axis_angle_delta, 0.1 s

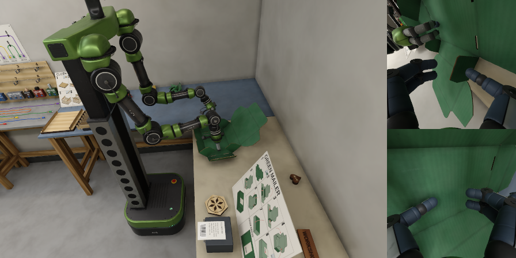R 533 -38 20, 0 49 -87, -18 86 48, 48, tips 0 -33 129, 12 32 131, -12 32 131. L 558 106 77, 39 -81 -44, 34 57 -75, 48, tips 0 33 130, 12 -32 131, -12 -32 131. Base. Camera 499 -1074 992, -7 77 -63, 100 2 -10

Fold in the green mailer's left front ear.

right position: -0.1 -0.1 -1.1; rotation: 0.92 0.33 0.20 1.1; gripper: 6.2; thumb: 0.0 -2.2 0.4; index: 0.0 0.0 0.0; middle: 0.0 0.0 0.0
left position: 0.2 -0.1 -0.1; rotation: -0.17 0.98 -0.05 0.1; gripper: 4.8; thumb: 0.0 0.0 0.0; index: 0.0 0.0 0.0; middle: 0.0 0.0 0.0
base: 0.0 0.0 0.0
